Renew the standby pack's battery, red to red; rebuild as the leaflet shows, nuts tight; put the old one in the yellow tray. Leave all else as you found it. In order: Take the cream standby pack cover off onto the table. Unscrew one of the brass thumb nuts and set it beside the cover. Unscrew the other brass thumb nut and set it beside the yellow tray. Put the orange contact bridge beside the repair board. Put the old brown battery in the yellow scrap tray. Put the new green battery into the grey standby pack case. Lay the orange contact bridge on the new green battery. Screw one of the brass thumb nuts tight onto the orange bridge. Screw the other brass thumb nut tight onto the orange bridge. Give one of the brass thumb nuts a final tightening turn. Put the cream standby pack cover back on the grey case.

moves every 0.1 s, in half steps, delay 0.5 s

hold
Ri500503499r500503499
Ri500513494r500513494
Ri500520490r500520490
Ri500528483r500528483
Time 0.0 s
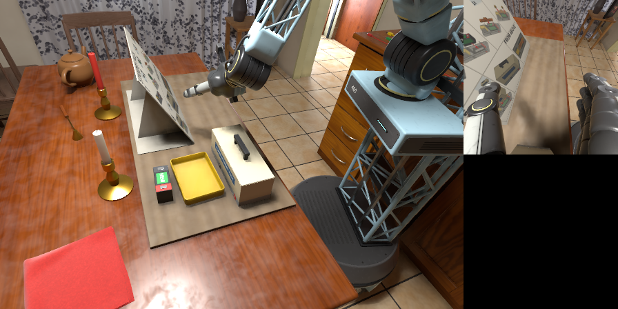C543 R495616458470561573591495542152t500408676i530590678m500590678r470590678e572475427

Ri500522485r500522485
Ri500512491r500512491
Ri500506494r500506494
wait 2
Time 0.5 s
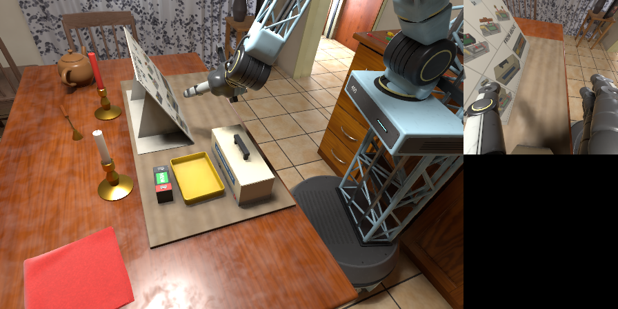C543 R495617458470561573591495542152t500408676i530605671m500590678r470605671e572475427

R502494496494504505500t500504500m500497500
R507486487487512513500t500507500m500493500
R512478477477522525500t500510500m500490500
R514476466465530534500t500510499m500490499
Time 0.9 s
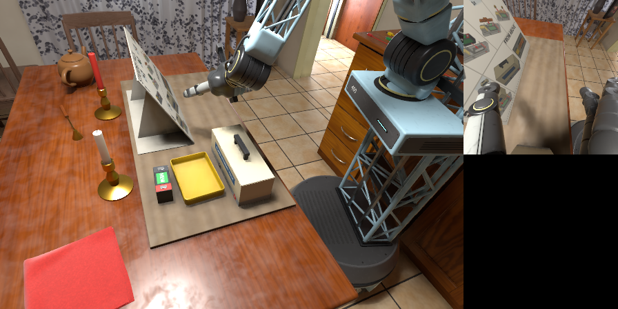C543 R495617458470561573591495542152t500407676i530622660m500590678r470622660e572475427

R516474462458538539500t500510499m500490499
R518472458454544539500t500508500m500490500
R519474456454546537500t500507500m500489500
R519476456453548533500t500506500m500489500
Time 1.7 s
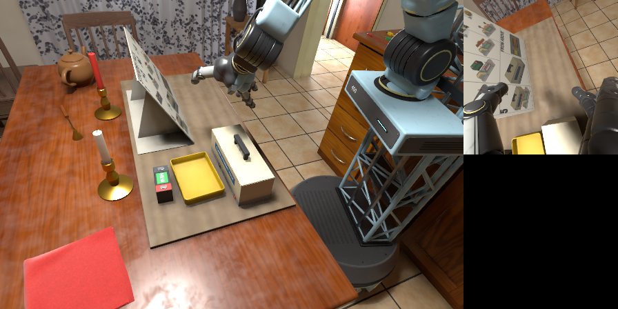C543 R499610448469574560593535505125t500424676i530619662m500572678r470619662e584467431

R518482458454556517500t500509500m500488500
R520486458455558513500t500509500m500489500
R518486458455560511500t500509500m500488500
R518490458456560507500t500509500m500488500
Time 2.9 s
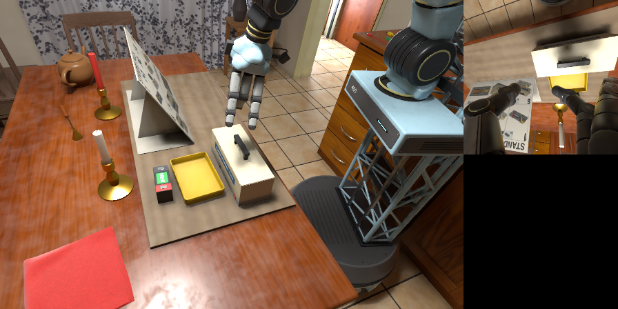C543 R511601421480598510504511401056t500451676i530619662m500530678r470619662e606456440

R509522475469564475500t500515495i500502498m500475491r500502498
R506526479473564471500t500502500i500506495m500501501r500505495
R506528485474562469500t500503500i500506495m500502501r500504496
R503534492478558468500t500498502i500508493m500514504r500505496
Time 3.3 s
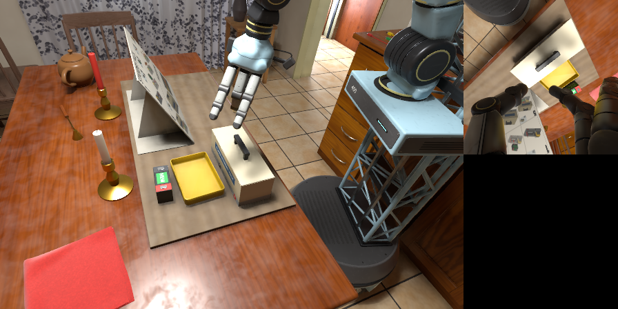C543 R515601412488599493459489409039t500464676i530619662m500526678r470619662e606456442

R502536498483544474500t500500501i500503497
R500534500490528483500m500505501r500505496
R500524500495512492500r500504496
R502510500498504498500r500502498
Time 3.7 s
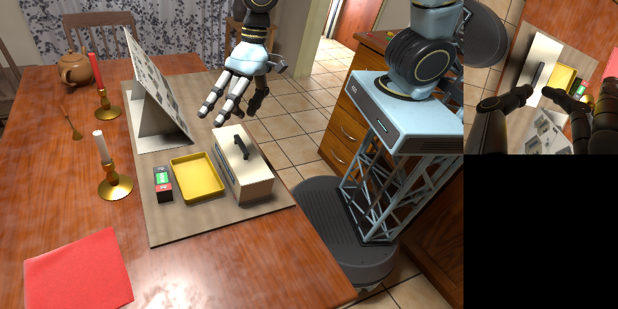C543 R517604406499597477421485440019t500473674i530620661m500515675r470619662e601458443

hold
R500500502
hold
hold
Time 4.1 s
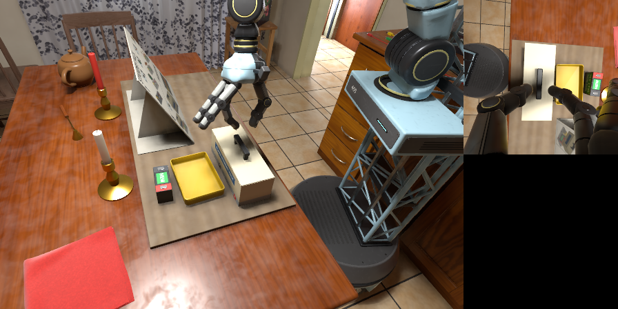C543 R517611405506594467406494466029t500472676i530624657m500525678r470623659e591462445

hold
R500520498
R500542496
R500566496
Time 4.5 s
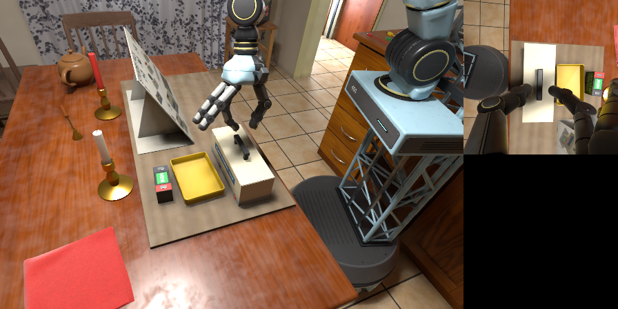C543 R517612405506594466406494466030t500472676i530625657m500525678r470624657e590462445

R500570496t500502500m500499500
R500560498t500505500m500495500
R500540500
R500520500t500505500m500495500
R500508500t500505500m500495500
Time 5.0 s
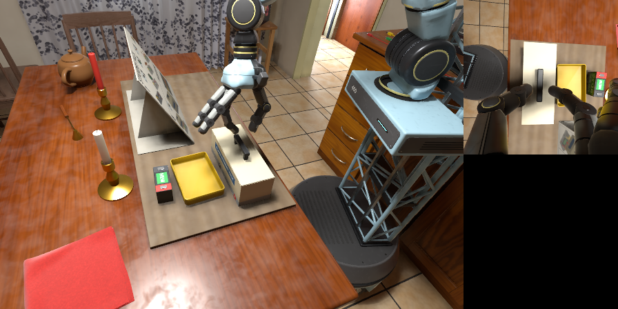C543 R517616405506594466406494466030t500472676i530625657m500525678r470624657e587464445

Rt500505500m500495500
Rt500505500m500495500
Rt500505500m500495500
Rt500506498i500499501m500490496r500499501
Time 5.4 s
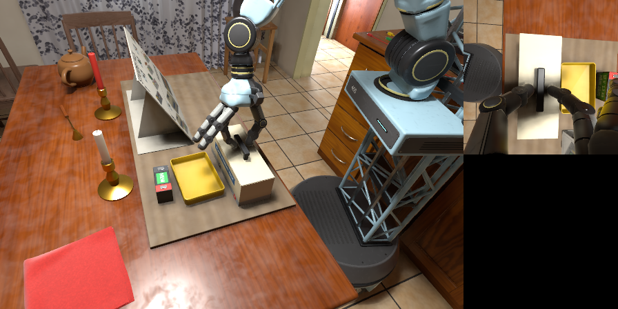C543 R517628404507594466406494466023t500476676i530625657m500522678r470624657e577469446

Rt500519491i500494505m500470485r500494505
R500488500t500530483i500493506m500455471r500493506
R500466500i500492506r500492506
R502440502t500530484i500492506m500455472r500492506
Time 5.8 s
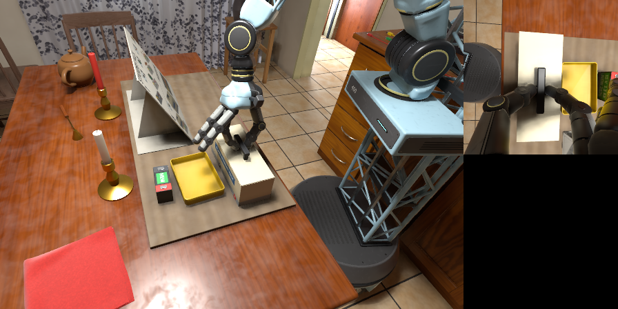C543 R517629404506594466406494466013t500481676i530625657m500517678r470624657e577469446

R502420502t500530484i500492506m500454470r500492506
R502408496500510500500t500531483i500492505m500452468r500492505
R502402486500524500500i500492505r500492505
R512418460500538500500i500492505r500492505
R518450424500548500500i500492505r500492505
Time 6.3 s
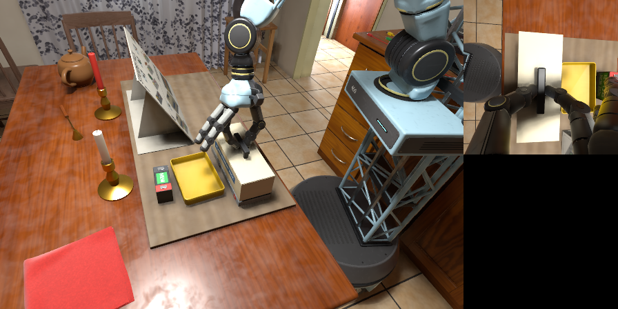C543 R517626404506594466406494466009t500483675i530618662m500515678r470618663e579468445

R523482397500552498500i500492505r500492505
R522500389498550498500i500493504r500494503
R523506395498544500500
R520506405498538502500
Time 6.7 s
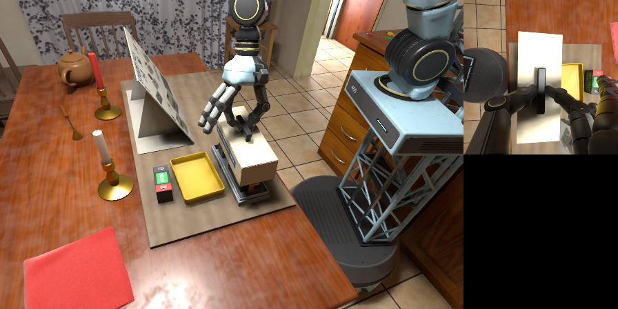C543 R517609403503594466404494474009t500483675i530608669m500515677r470608669e593461445

R521506413500534502500r500498501
R518506422500532500500
R516504426498530500500
R514504430498528502500
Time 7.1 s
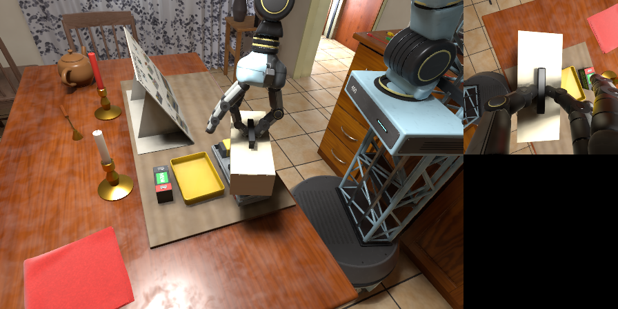C543 R521603385492594467400495508009t500483675i530599675m500515677r470599675e603457438

R517504432500528502500e506506463
R517506432500528500500e502508462
R513510434498530500500e501510456
R515512434498530500500e507512449
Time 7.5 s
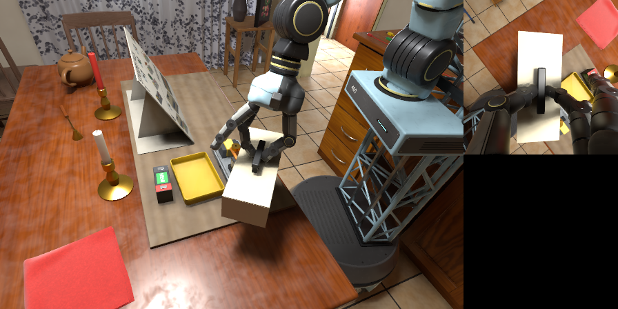C543 R525605368484594470406494533009t500483675i530597676m500515677r470597676e606458430

R515514434500532502500e508516443
R513524438500534502500e509520435
R514534442500536500500e510524424
R512542444498538500500e511530416
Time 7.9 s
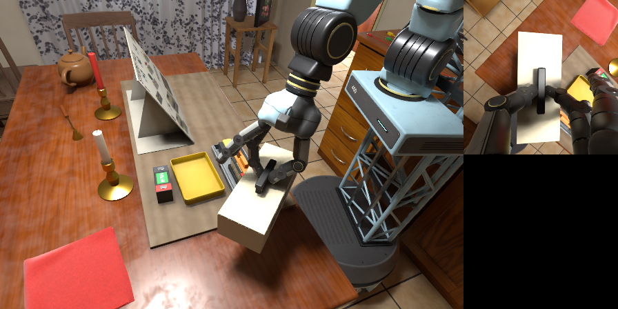C543 R528607352478594474416494553009t500483675i530597676m500515677r470596676e607459419

R511552453500540502500e514536408
R508568463500542502500e517546400
R507578473500542500500e521554393
R504576483498534500500e518552407
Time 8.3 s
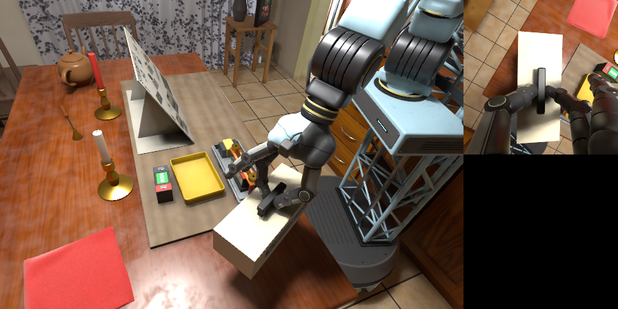C543 R530610340472594479428494569009t500483675i530597676m500515678r470596676e608462410

R503566494500524502500e510544428
R500550500500512502500e503534451
R500534500e499522472
R500516502
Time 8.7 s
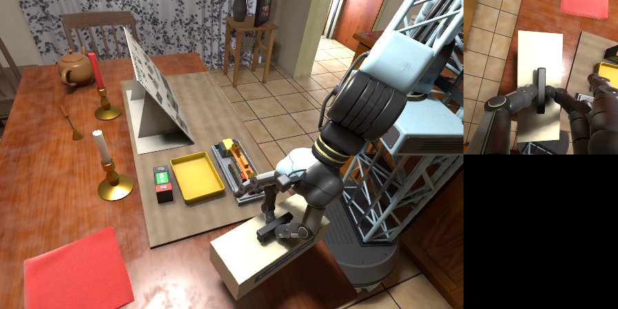C543 R532621331468594488450494586009t500483675i530597676m500515677r470596676e610469391

hold
hold
hold
R500498500
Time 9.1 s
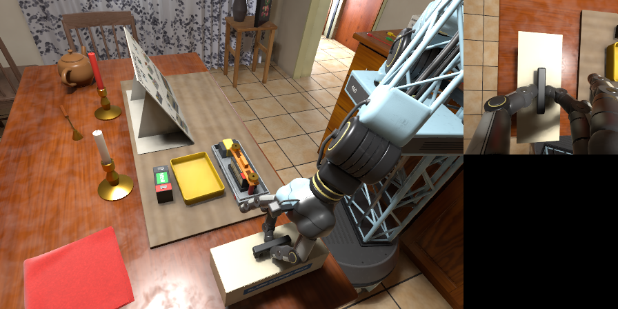C543 R533636329466594494466494594009t500483675i530597676m500515677r470596676e612479376

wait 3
R500500500t500521490m500466481r500499500
Rt500505498m500491497r500499500
Rt500499500m500500501r500501500
Rm500501500r500501500
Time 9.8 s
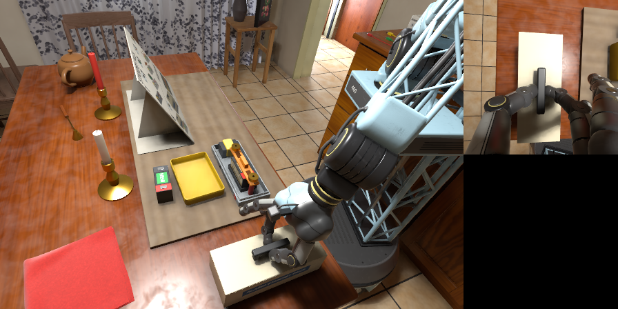C543 R533637329466594494466494594010t500483675i530597676m500516678r470595676e612480375

Rt500499500
Rm500500499
Rt500497499m500502499
Rt500494500i500511494m500505500r500512494
Rt500493500i500516490m500505500r500520488
Rt500496501i500520487m500503500r500519487
R500492502t500499501i500515489m500501500r500511492
R500472502i500512491r500510492
R500454502500494500500t500497500i500507494m500504500r500508493
R500444504502476496500t500495500i500505496m500505500r500506495e490462557
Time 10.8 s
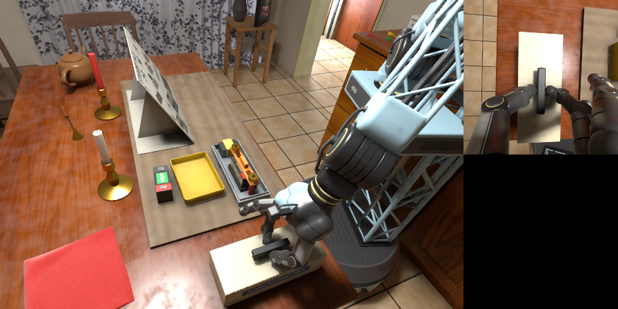C543 R533637329466594494466494594017t500479675i530599675m500520678r470599675e612480375

R497446508501458494500e474460573
R494454515501448494500i500503497e462464579
R496464521503446494500i500502498e460470575
R497474525503446494500e459478569
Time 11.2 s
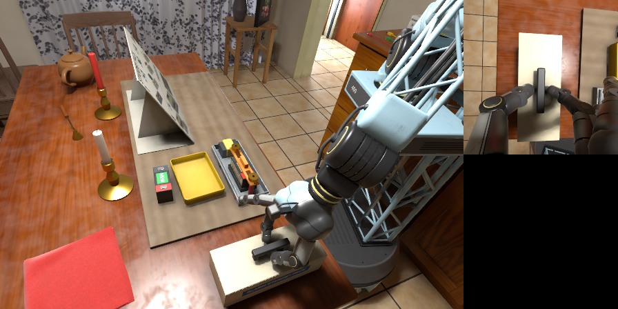C543 R533635329466594494466494594024t500475676i530620661m500523678r470618662e613479376

R495480529503448494500i500503497e461484563
R494484533503450494500i500503497e462488556
R492490539505448493500e465490550
R493494543506448495500e469494544
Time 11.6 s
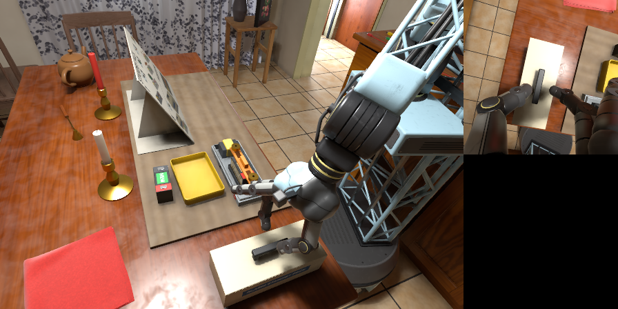C543 R532625330471595487444494583033t500471676i530624658m500527678r470625657e609471389

R493496547506446495500e467496546
R493496549506444495500
R492498553506440495500
R490498555508436497500
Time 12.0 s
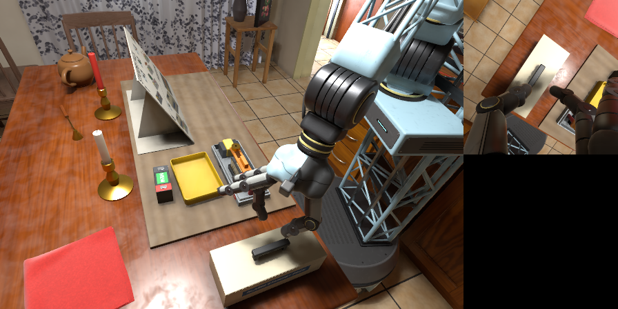C543 R532620335480596480418495557034t500470676i530623659m500528678r470624657e602467401

R490498559510434497500
R490498559510432499500
R490498559508432499500
R492498559508432501500
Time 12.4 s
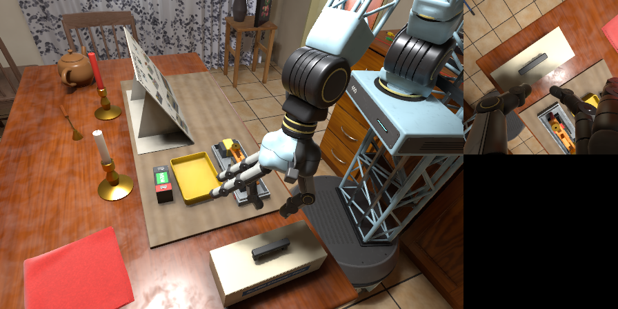C543 R531619344491597479403495522034t500470676i530622659m500528678r470624657e596466410

R492498559510432501500
R492498559510432503500
R492498557509432505500
R494502553507432505500
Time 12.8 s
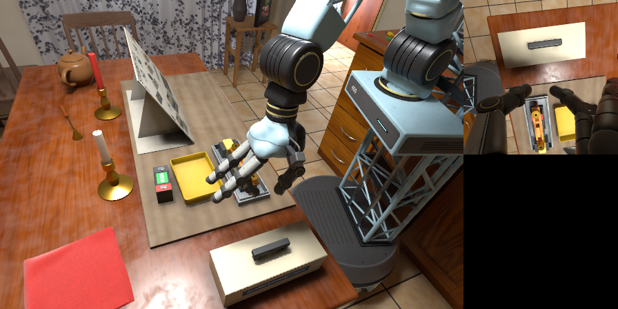C543 R529619356501598482403496475034t500470676i530622659m500528678r470624657e589467420

R495508547507432505500
R496518541507434507500
R498526532505434508500
R498534522505436508500
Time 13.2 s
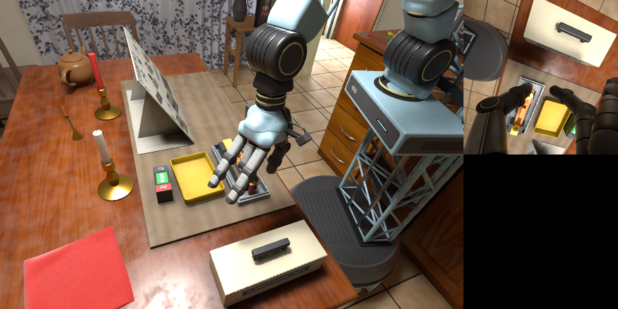C543 R527619369506599491430498428034t500470676i530622659m500528678r470624657e585466428

R497538512503442508500
R500536504501460506500
R502530502500478504500
R500518500500490502500
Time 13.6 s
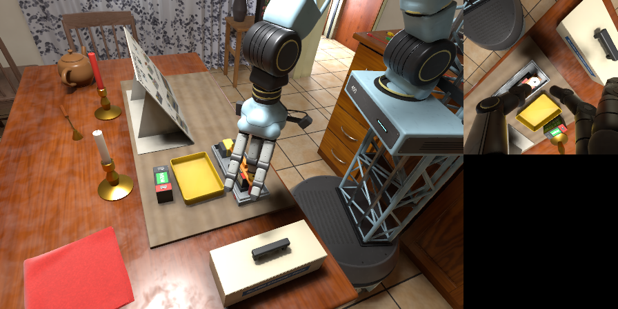C543 R526620378505600497466498406034t500470676i530622659m500528678r470624657e584467431

R500508500
hold
hold
hold
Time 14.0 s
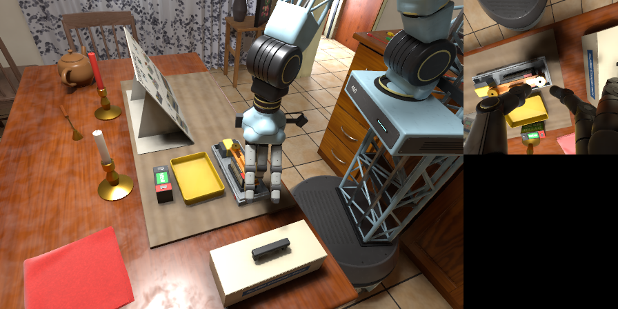C543 R526627381501600499505499400034t500470676i530622659m500528678r470624657e579469432

hold
hold
R498518500
R498536502502500500500
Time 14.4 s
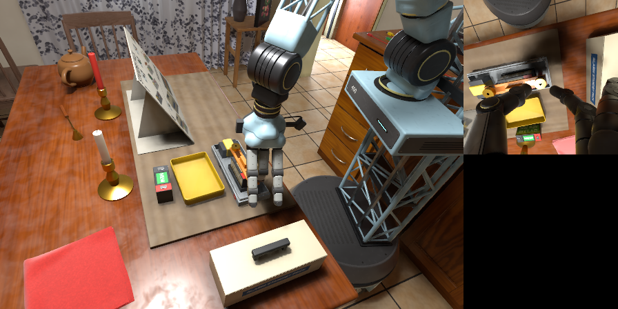C543 R526630381500600500510500400034t500470676i530622659m500528678r470624657e578470431

R498544502
R500534500
R500518500
hold
R500502500
hold
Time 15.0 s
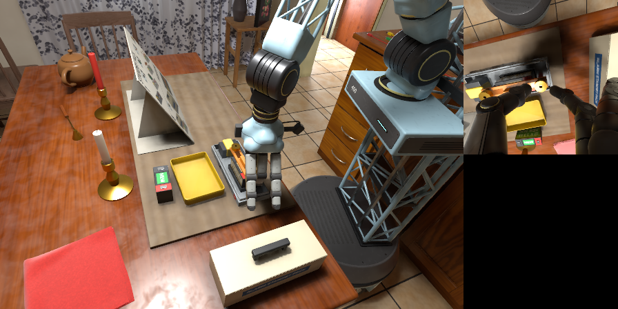C543 R526635382500600500510500400034t500470676i530622659m500528678r470624657e575472430

hold
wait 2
R500500502t500503500i500502498m500497500
R500498502t500504500m500494500
R500496500498502500500t500504500
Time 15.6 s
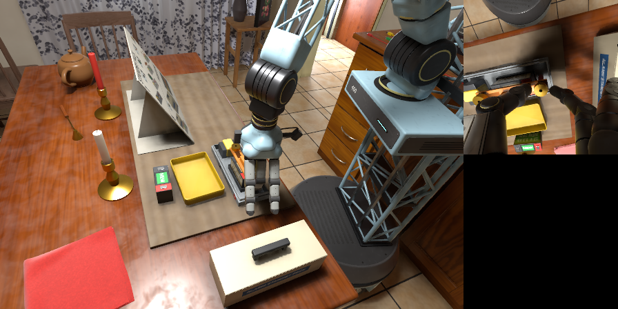C543 R526638381500600501510501400034t500470676i530622659m500528678r470624657e573474428

R500498500500504500500t500504500i500503497m500496500
R500498500500502500500t500504500m500495500
R500500500500496500500t500504500m500500501
R500500500500482500500t500500501m500499500
R500500500500464500500t500507498i500502498m500489496r500498501
R500500500500436500500t500513495i500498501m500477491r500495504
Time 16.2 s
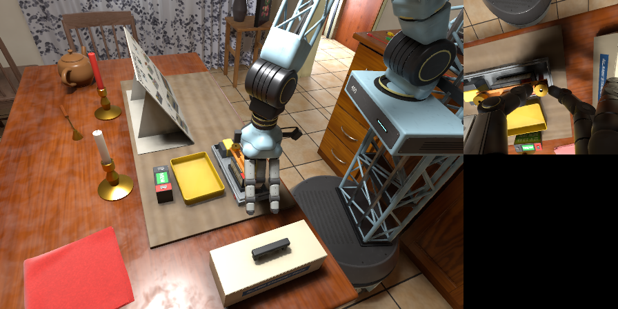C543 R526638381500600500509500400027t500473676i530621660m500523678r470624657e573474428

R500500502500414500500t500519492i500495504m500471487r500492506
R500500502500402500500i500493505r500492506
R500498502500398500500t500519492i500495504m500471487r500492506
R500498500500398500500t500518493i500497502r500492505
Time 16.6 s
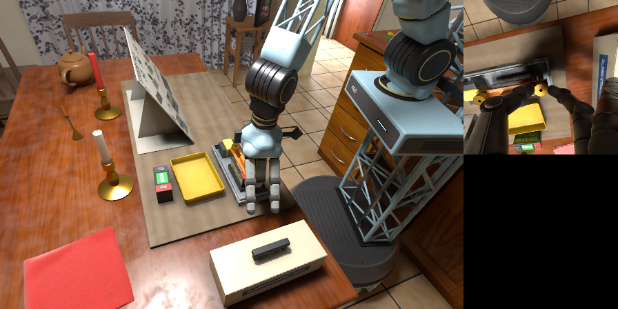C543 R526637381500600500513500401024t500476676i530621660m500523679r470624657e573474429

R500498500502398500500r500492505
R500498500502398500500i500500499r500492505
R500498502500398500500i500501499r500492505
R500498502500400500500r500492505
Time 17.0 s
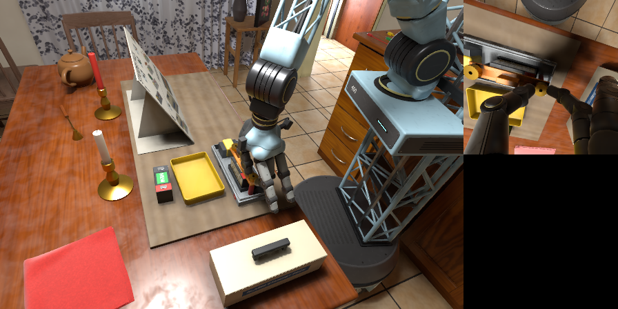C543 R526638381500600500563500422020t500477675i530612667m500521678r470617663e569475435

R498498502500404500500r500492504
R498498500500424500500r500492504
R498498502500450500500t500514495i500504498m500478491r500496502
R500498500500490500500t500505499i500501499m500492498r500502499
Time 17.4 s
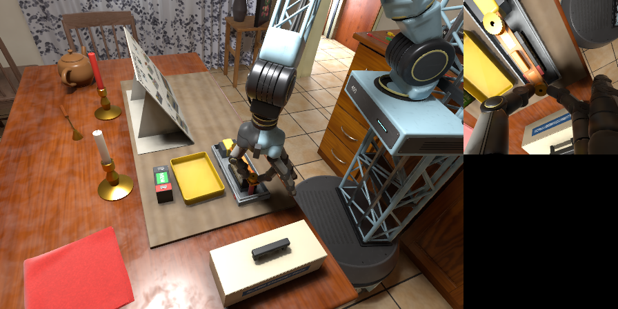C543 R526638381500600501599500484020t500477675i530606672m500521678r470608669e564479444

R500498500500526500500t500499500i500501500m500500501r500505498
R500498500500564500500i500499501m500501500
R500496502500592500500t500499499i500497502
R500498500498606500500i500499501m500500499
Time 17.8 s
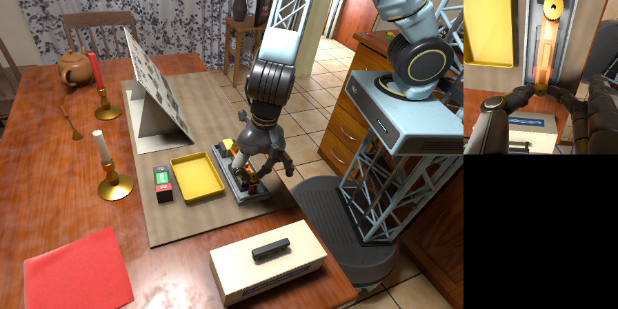C543 R526638381500600500588500547020t500477675i530603673m500521678r470598675e558483453

R500498500500608502500t500497500i500502498m500503499r500503498
R500500500500606500500i500503498m500503499
R500498498500606500500m500503499
R500498500500608500500i500509495m500501500r500507496
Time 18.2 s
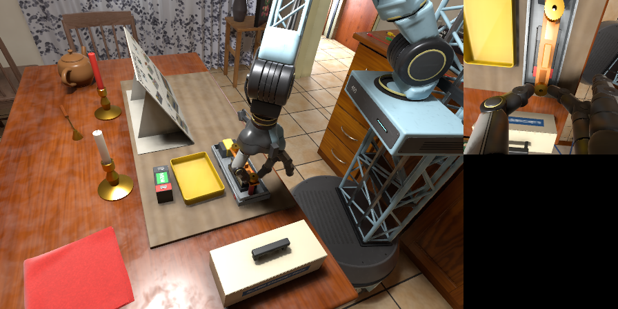C543 R526637382500600501593500536024t500476676i530605672m500523679r470601673e559482451

R500498500500610500500i500511493r500513492
R502500500500610500500t500499500i500515489r500515490
R500500502500612500500i500510492r500512490
R500500502500612500500i500509493r500508493
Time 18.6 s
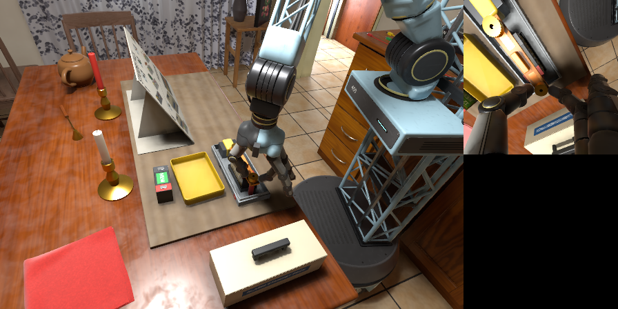C543 R526637381500600500593500463028t500474675i530602674m500525678r470603672e565478442

R500500500500610500500i500508493r500505495
R500498500500610500500r500504497
R502498500500612502500i500503497
R502500500500612502500i500505496
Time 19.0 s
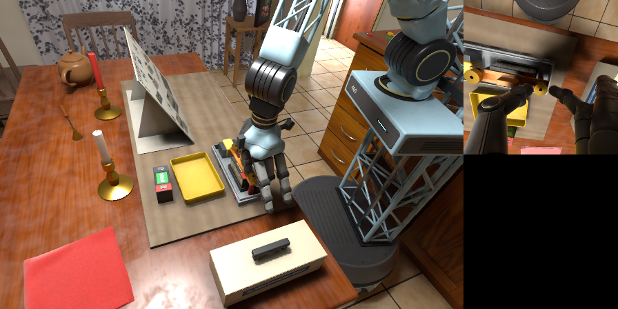C543 R526637381500600500540500408030t500473676i530612667m500526678r470616665e571475433

R502500500500610500500
R500500500500610500500i500503497
R500502500500610500500
R500504500500612500500t500504500m500497500
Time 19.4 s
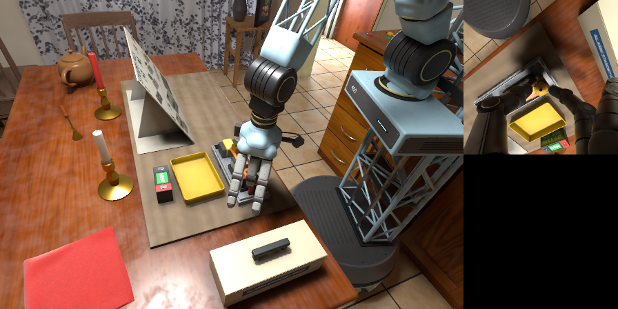C543 R526637382500600500463500407031t500472676i530621660m500526678r470624658e576473424

R500502500500610500500m500496500
R500500500500590500500t500504500m500496500
R502500500500562500500t500504500m500496500
R500500502500522500500t500501500m500498500
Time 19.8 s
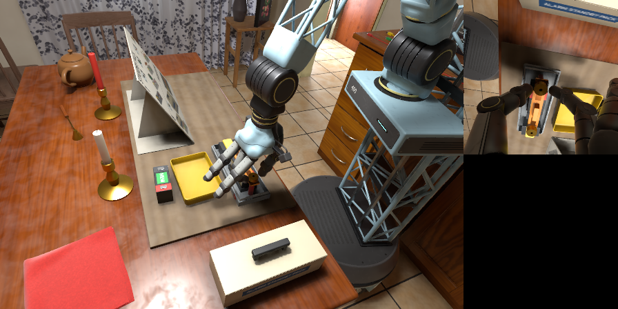C543 R526637382500600500408500462031t500472676i530625657m500526678r470625657e581472415

R500500500502486500500t500508497i500496504m500487495r500498502
R500500500502444500500t500514494i500493506m500477490r500494505
R500500500500410500500t500518493i500493506m500472488r500491508
R500498500500392500500i500492506r500492507
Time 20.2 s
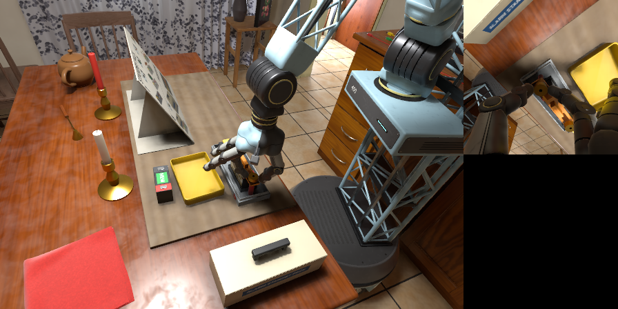C543 R526637381500600500406500535025t500475676i530625657m500523678r470625657e586472407

R500498500500388500500i500492506r500492506
R500498500500388500500i500492506r500492506
R500498502500388498500i500492505r500494504
R500498500500388498500i500492505
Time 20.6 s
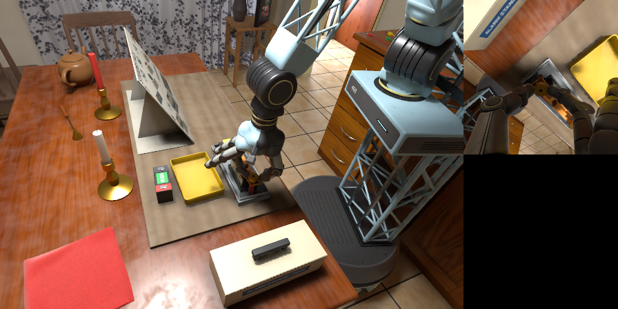C543 R526638381500600501405500531021t500477675i530622660m500521677r470623659e585473407

R500498500500388498500t500517493i500492505
R500498500500390500500i500492504r500502499
R500498500500390500500e480504538
R500498500500388500500
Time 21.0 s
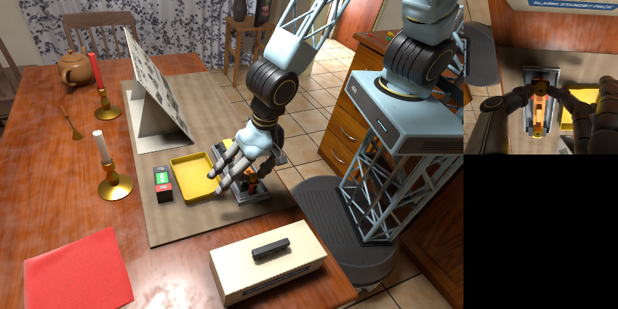C543 R526638381500600501411500455020t500477675i530612667m500521677r470610669e581472415

R500498500500388498500i500495502
R500498500500388498500
R500500500500388500500
R500498500500390500500
